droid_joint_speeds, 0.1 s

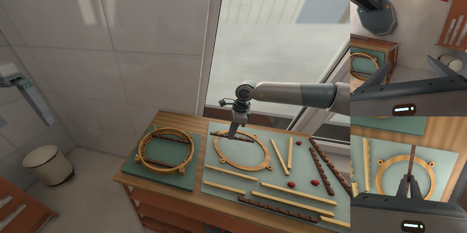R joints 105 51 -111 102 -83 79 -22, 605 -332 79, 0 0 -100, 94 -34 0, 11. L joints 129 67 -99 109 113 -110 45, 474 425 320, 0 0 -100, 0 100 0, 128. Torso joints 620. Base. Camera 142 -6 561, 80 -6 -59, -7 -100 0

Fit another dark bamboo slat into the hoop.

[-0.02, -0.34, 0.12, 0.22, 0.02, 0.00, 0.57, 1.00, 0.00, 0.00, 0.00, 0.00, 0.00, 0.00, 0.00, 0.00, 0.000, 0.000, 0.000, 0.00]
